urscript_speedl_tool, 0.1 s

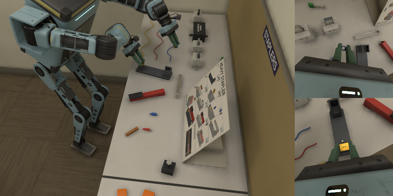R -35 1027 1285, 57 75 -33, -41 -9 -91, 29. L 162 940 1340, 46 82 -35, -61 0 -80, 14. Base. Camera 1087, 0 72 70, 100 0 0

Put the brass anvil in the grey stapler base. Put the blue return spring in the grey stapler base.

speedl(in_tool([-0.003, -0.003, 0.003, 0.00, 0.00, 0.00]), a=5) # right
rq_move(211) # right
speedl(in_tool([0.000, 0.000, 0.000, 0.00, 0.00, 0.00]), a=5) # left
rq_move(233) # left
set_base([0.000, 0.000, 0.00])
